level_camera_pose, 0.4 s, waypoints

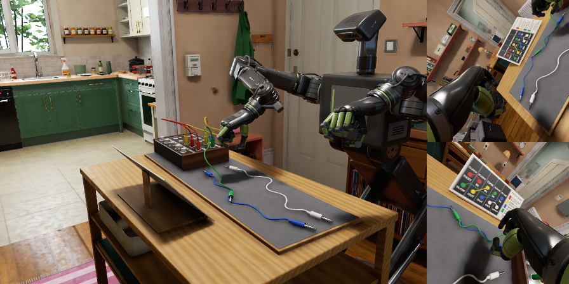R 43 330 1084, -23 97 -8, -88 -24 -41, 13, tips 18 27 106, 17 67 108, 6 44 74, -10 40 67, -21 39 59. L 302 249 822, -33 90 -30, 94 34 0, 13, tips 17 -27 106, 17 -67 108, 6 -43 75, -10 -40 66, -22 -39 59. Base. Camera 450, -1 27 96, 100 3 0
R511583521477597492412476459013t500500500i500500500m500500500r500500500l500500500 L575562455467590470594534500013t500500500i500500500m500500500r500500500l500500500 B500500500

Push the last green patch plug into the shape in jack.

R510594500490594466401486492014i500501500r500500501l501500499
